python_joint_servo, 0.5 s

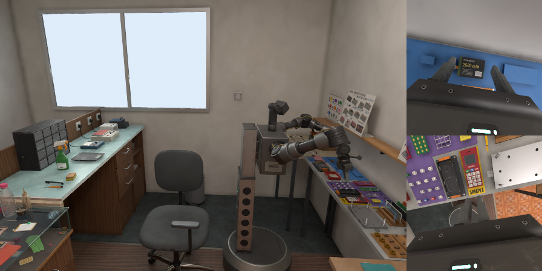R joints 136 43 -124 128 -67 10 -10, 476 -299 1014, 25 0 -97, -1 -100 0, 13. L joints 102 29 -118 78 -46 -12 -43, 750 265 908, 60 -4 -80, -5 -100 1, 78. Torso joints 662. Base. Camera -318 -1877 1754, -7 96 -29, 100 7 0
right.servo_j([2.366, 0.752, -2.170, 2.226, -1.168, 0.180, -0.171])
right.gripper.move(0.013)
left.servo_j([1.788, 0.508, -2.052, 1.368, -0.799, -0.210, -0.751])
left.gripper.move(0.078)
torso.move(0.662)
base.move(0.000, 0.000, 0.000)

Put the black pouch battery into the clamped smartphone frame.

right.servo_j([2.366, 0.752, -2.170, 2.225, -1.168, 0.180, -0.172])
left.servo_j([1.770, 0.473, -2.050, 1.307, -0.828, -0.207, -0.712])
